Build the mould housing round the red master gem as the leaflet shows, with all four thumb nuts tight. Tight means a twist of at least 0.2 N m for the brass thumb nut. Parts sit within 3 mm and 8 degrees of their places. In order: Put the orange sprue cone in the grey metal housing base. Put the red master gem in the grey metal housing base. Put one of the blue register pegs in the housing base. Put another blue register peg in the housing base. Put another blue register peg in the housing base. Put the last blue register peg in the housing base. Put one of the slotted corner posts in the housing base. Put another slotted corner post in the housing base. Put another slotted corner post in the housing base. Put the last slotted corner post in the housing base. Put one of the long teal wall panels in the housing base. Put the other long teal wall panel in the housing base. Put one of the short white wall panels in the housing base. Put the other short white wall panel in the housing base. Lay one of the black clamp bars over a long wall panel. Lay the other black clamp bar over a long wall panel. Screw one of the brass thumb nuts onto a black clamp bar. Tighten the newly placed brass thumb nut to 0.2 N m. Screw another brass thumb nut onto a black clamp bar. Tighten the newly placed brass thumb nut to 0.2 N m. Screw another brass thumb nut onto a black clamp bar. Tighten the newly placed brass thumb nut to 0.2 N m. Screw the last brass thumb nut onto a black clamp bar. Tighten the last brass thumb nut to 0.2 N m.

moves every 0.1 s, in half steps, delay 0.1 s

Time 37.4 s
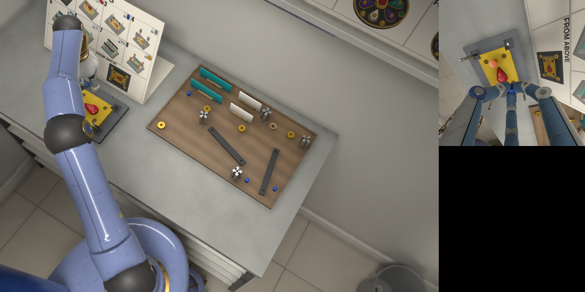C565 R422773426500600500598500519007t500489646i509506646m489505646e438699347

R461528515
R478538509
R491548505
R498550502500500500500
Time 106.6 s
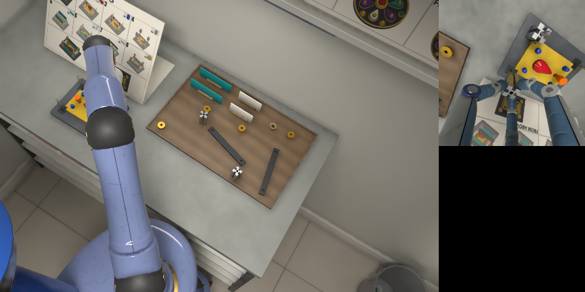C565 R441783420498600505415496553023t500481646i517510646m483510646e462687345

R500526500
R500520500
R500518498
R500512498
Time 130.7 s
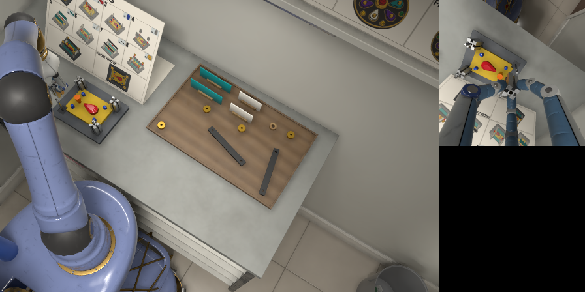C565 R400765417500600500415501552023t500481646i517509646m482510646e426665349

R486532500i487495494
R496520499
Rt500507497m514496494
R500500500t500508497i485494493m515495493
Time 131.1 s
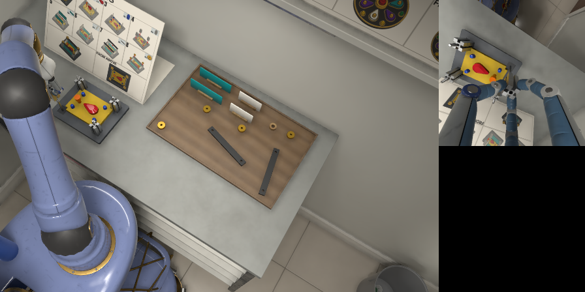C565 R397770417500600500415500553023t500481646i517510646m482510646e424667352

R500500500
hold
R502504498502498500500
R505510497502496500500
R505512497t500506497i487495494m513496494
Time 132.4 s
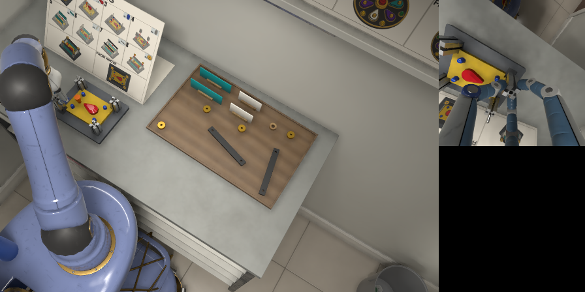C565 R397785417500600500414500551023t500481646i517510646m482511646e423671357

R500522498m518494491e487508506
R500518500t500507497i484494492m516495493e495506507
R500516500t500505498i486495493m514496494e499506508
R500510500
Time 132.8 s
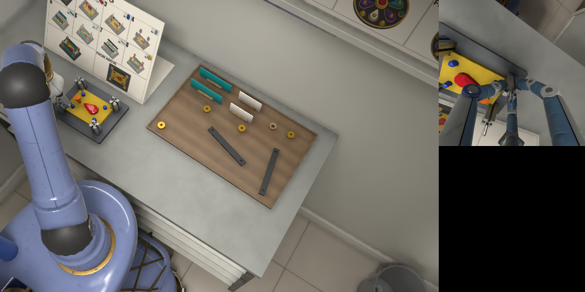C565 R397790417500600501414500551023t500482646i517510646m482511646e421674360

hold
Ri485495493
Rt500505498i486495493
Rt500504499i489496496m510497496
Rt500501500i496499499m504499499
Rt500499500i501500500m499500500
Ri501501500m499501500
Rt500498500i501501500m499501500
Rt500498500i502501500m499501500
R500498500t500496500i503502500m497502500
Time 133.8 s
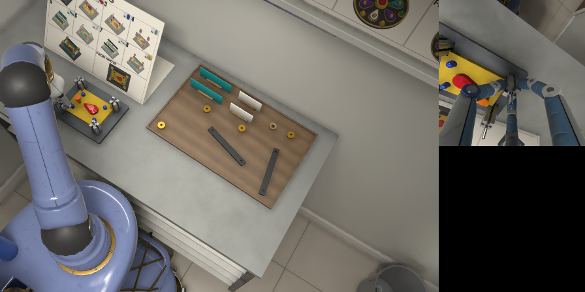C565 R397791417500600501414500551028t500479646i519511647m480512646e421674360

R500480500
R500462500t500497500i503502500
R500448500t500498500
R500440500t500498500
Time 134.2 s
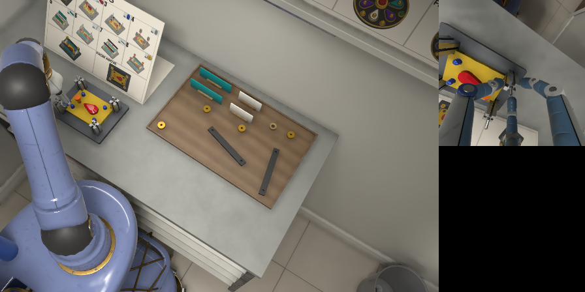C565 R397785417500600501414499551035t500475646i522513647m477513646e422672358

R500440500
R502440500
R502438500
R500438500
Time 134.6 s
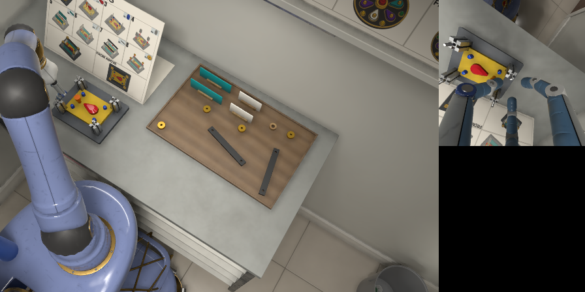C565 R397773417500600501414499551037t500474646i523513647m477514646e424668352

R500440500
R500440500
R500440500
R502442500
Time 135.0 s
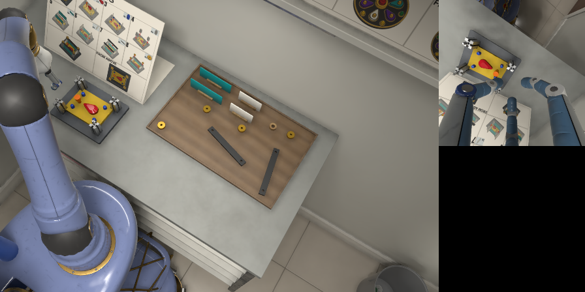C565 R397758417500600501414499551037t500474646i523513647m477514646e425664347

R514448504500504498500
R529458508500510498500
R547474513500514500500
R560490517502516500500
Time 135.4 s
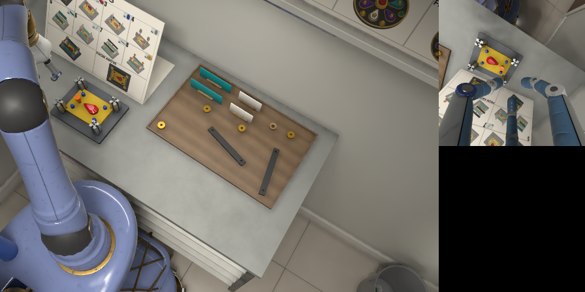C565 R400748417501600501416500554037t500474646i523513647m477514646e427662343

R578502520502522498500
R594506524502530498500
R599506527502534498500
R603506529504538499500
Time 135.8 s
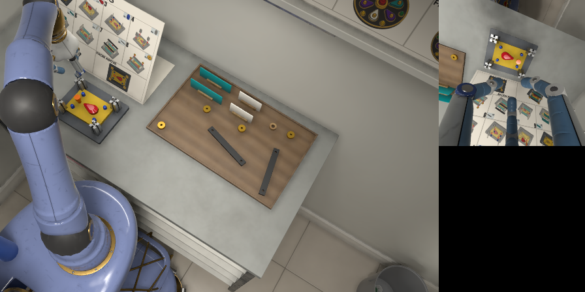C565 R420748422501600503429499570037t500474646i523514647m477514646e431662343

R603508527504540499500
R603508527504542499500
R603506527504544499500
R603506527506546499500
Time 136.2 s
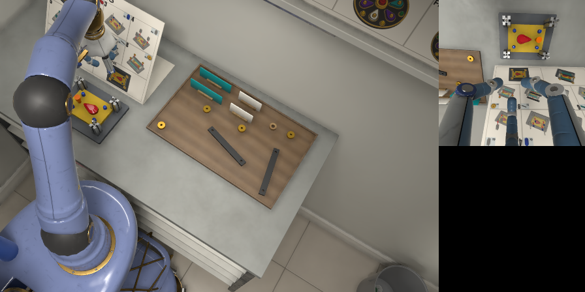C565 R443750428503600505454497589037t500474646i523514647m477514646e436663347

R601506527506546501500
R603506527506546501500
R605506528506546501500
R603506527506544501500
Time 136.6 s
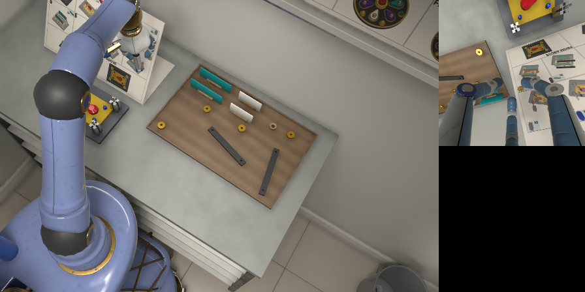C565 R466751434504600507488493599037t500474646i523514647m477514646e442667352

R603506527506544499500
R601508527508542501500
R601508527508540501500
R601506527506538501500
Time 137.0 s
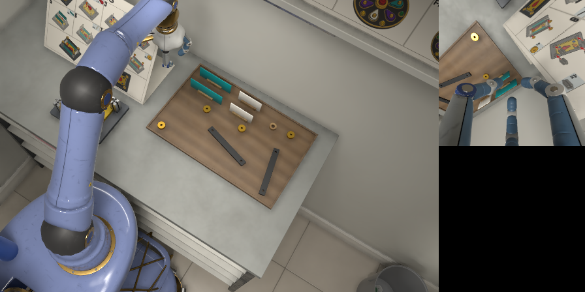C565 R489753439506599510521489597037t500474646i523514647m477514646e451675360

R601506527506536501500
R599508527506532501500
R588508521510526499500
R570510518513520496500
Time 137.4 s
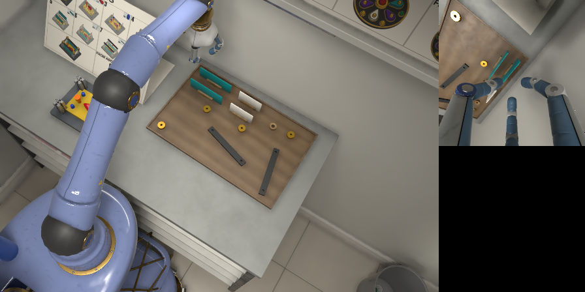C565 R509754444507599511544487589037t500474646i523514647m477514646e462688368

R553522512511514496500
R537538510508510497500
R521550507504506501500
R508556503498502502500
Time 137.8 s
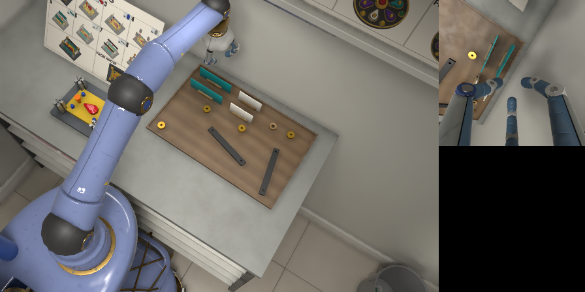C565 R522761447510598517555480581037t500474646i523514647m477514646e468694370

R502558502
R500560500496500501500
R500560500
R502558500498500502500
